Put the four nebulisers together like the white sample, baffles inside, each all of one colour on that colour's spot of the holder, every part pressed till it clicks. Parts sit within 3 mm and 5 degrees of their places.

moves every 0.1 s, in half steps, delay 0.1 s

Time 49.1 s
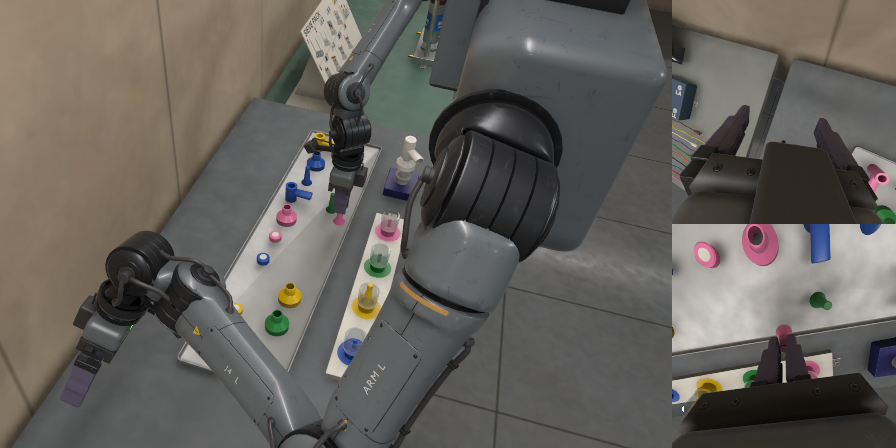C543 R533730512500600500528500596011e564609558 L428700374459588475509531595094e513663327

R581456497500498500500
R581462497500496500500
R575476496
R561490499
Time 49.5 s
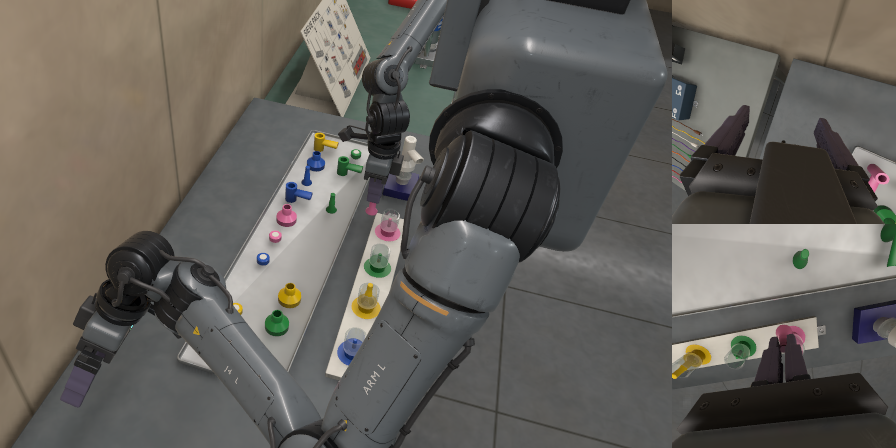C543 R548722511500600501527500596010e582602560 L428700374459588475509531595094e513663327

R537504499
R518512499
R504510499
R500504500
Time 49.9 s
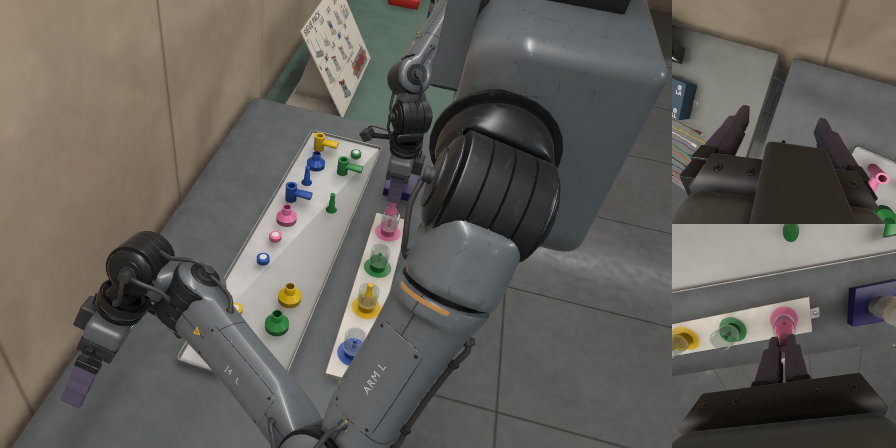C543 R555723511500600500526500596010e586602560 L428700374459588475509531595094e513663327

hold
hold
R500514500
R500526500
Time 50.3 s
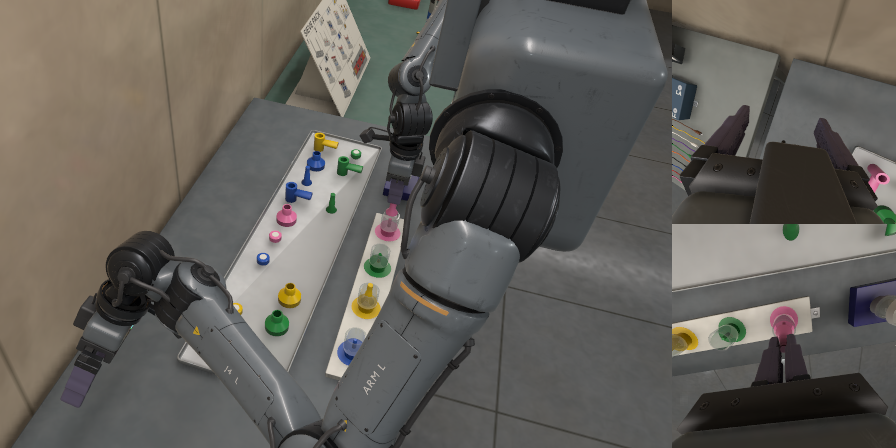C543 R556726511500600500526500596010e585602560 L428700374459588475509531595094e513663327

R500526500500498500500
R500522500
R500518500
R500518500
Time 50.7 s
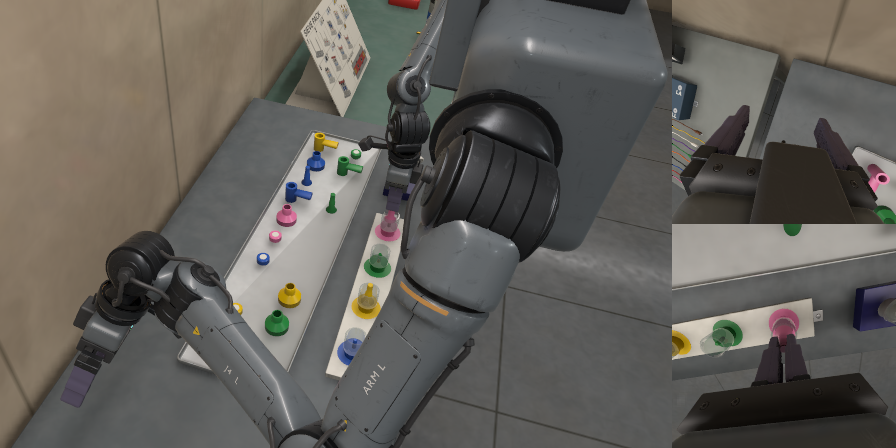C543 R555730511500600500526500597010e581605560 L428700374459588475509531595094e513663327

R500518500
R500518500
R500516500
R500514500
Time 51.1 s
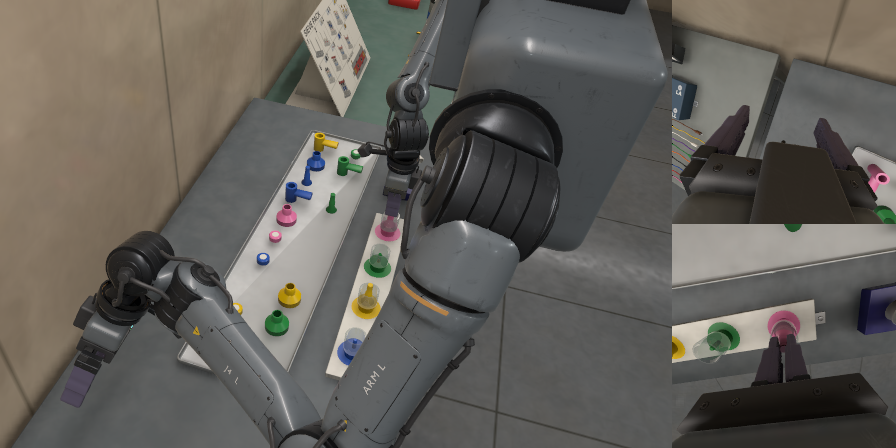C543 R555734511500600500526500597010e579608559 L428700374459588475509531595094e513663327

R500512500
R500512500e503510497
R500514500
hold
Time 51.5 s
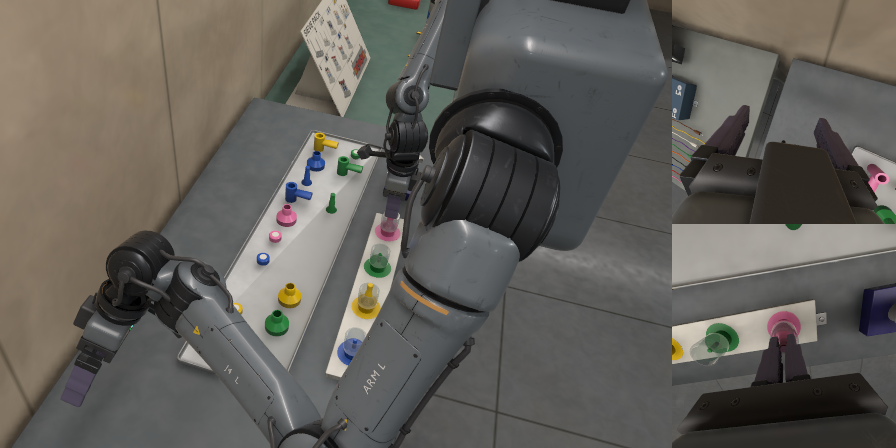C543 R555734511500600500526500597010e579609559 L428700374459588475509531595094e513662327

hold
R500506500500500500525
R500502500
hold
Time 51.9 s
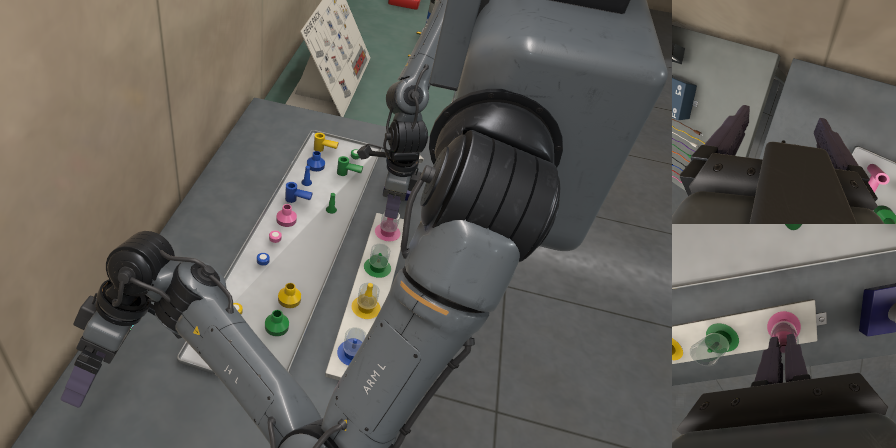C543 R555734511500600500526500597010e580609559 L428700374459588475509531595094e513663327

hold
hold
hold
hold
hold
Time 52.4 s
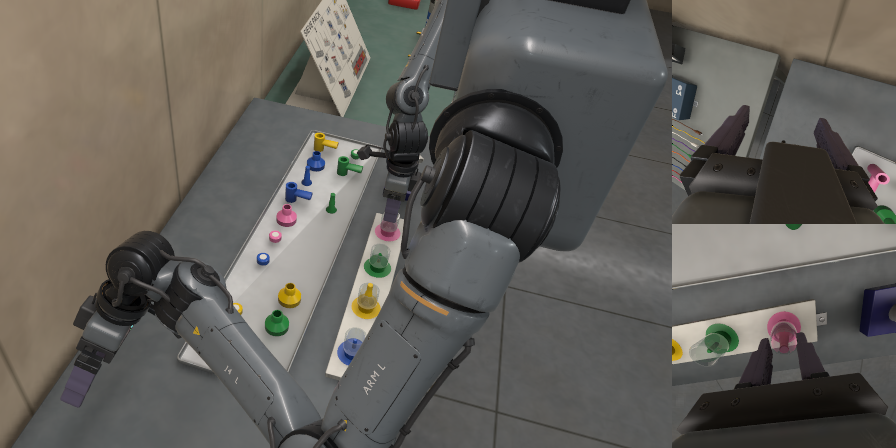C543 R555735511500600500526500597035e580609559 L428700374459588475509531595094e513663327

R493476504
R483454511500502500500
R459460526
R436480537500502500500
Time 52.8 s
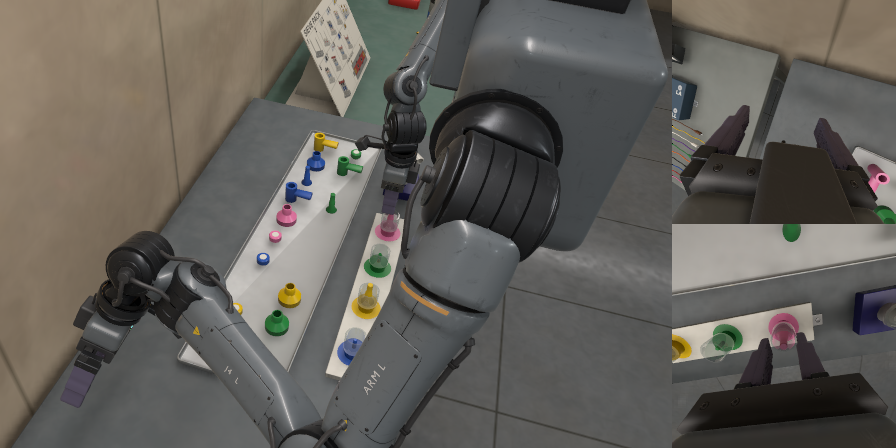C543 R551728514500600500526500596035e582605560 L428700374459588475509531595094e513663327

R422502542
R421518545500502500500
R424526545500504500500
R427528542
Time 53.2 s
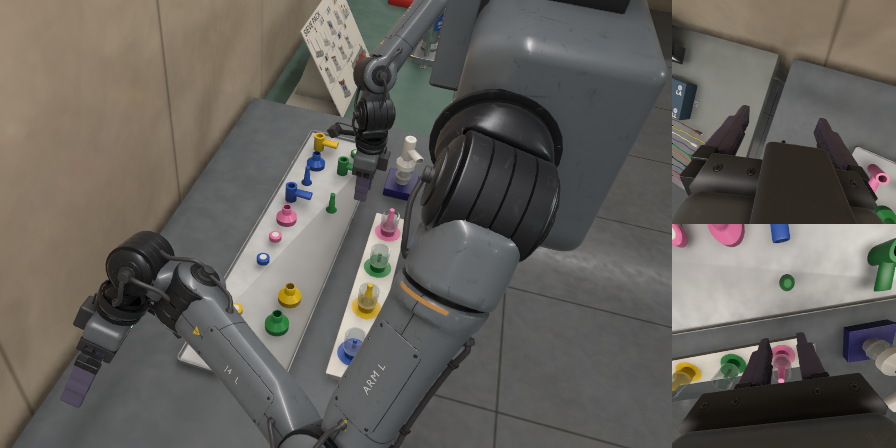C543 R534731523500600500528500596035e574607559 L428700374459588475509531595094e513662327

R436528537500502500500
R451524529e458514492
R467518520
R481512512
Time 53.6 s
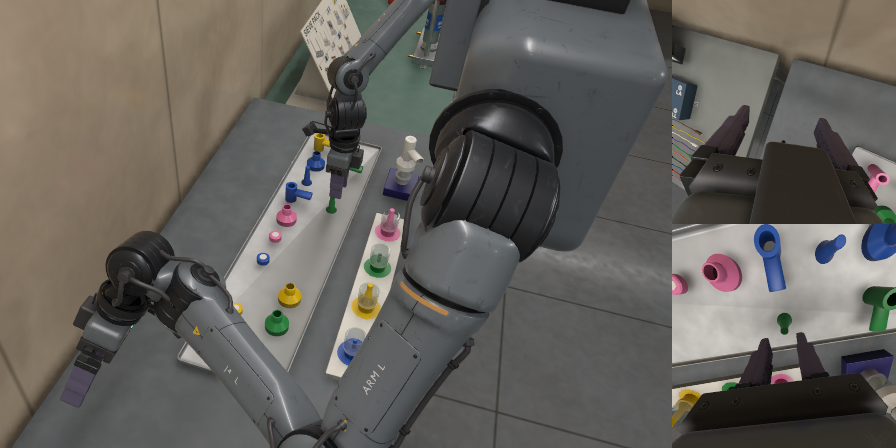C543 R522736530500600500529500596035e565610558 L428700374459588475509531595094e513663327

R493506504
R499502501
hold
hold
hold
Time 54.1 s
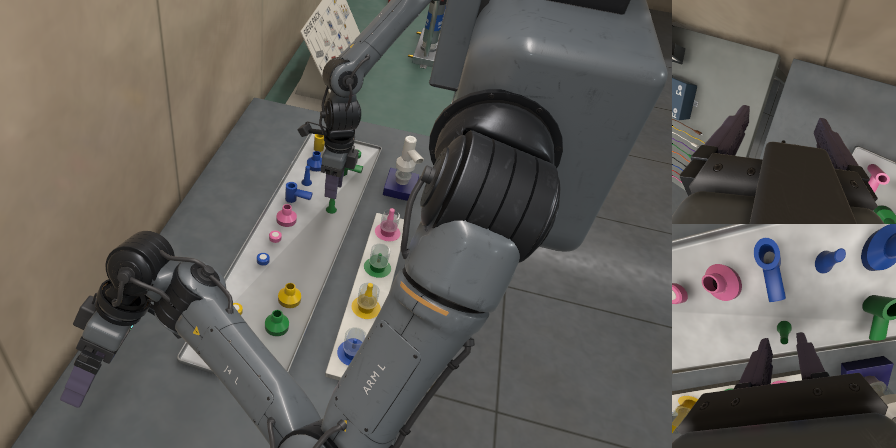C543 R522737531500600500529500596035e564611558 L428700374459588475509531595094e513663327

R500518500500500500464
R500534500
R501528499
R500514500
